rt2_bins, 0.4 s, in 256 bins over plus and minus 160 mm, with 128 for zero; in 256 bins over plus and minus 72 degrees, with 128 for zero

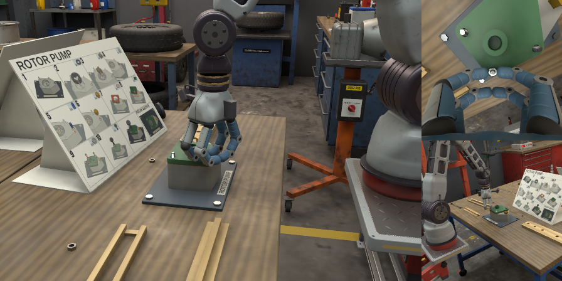R 687 86 74, 1 0 -100, -55 -84 0, 12, tips 18 -12 129, 18 16 130, -18 7 126, -18 -8 126. Base. Camera 554 849 405, 16 -92 -34, -98 -18 1

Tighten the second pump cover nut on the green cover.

0 126 120 127 128 128 185 243 128 131 127 128 124 126 128 127 129 128 129 129 128 128 128
